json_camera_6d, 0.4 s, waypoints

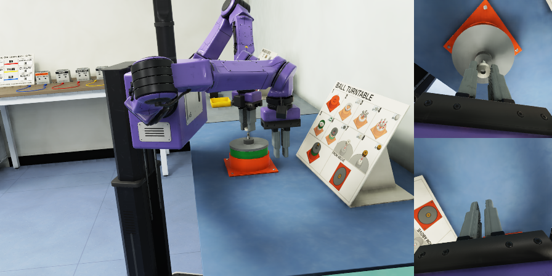R 198 38 1092, 7 95 29, -100 9 -4, 12. L 139 -38 1382, 7 95 29, 66 18 -73, 23. Base. Camera 1385, -7 -95 -30
{"right": {"position": [0.198, 0.038, 1.092], "rotation": [0.061, 0.286, -0.956, -0.996, 0.087, -0.038], "gripper": 0.012}, "left": {"position": [0.139, -0.038, 1.382], "rotation": [0.750, -0.247, 0.614, 0.658, 0.176, -0.732], "gripper": 0.023}, "base": [0.000, 0.000, 0.000]}

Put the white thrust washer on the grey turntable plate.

{"right": {"position": [0.198, 0.038, 1.092], "rotation": [0.061, 0.286, -0.956, -0.996, 0.087, -0.038], "gripper": 0.012}, "left": {"position": [0.140, -0.024, 1.386], "rotation": [0.749, -0.247, 0.614, 0.658, 0.176, -0.732], "gripper": 0.000}, "base": [0.000, 0.000, 0.000]}
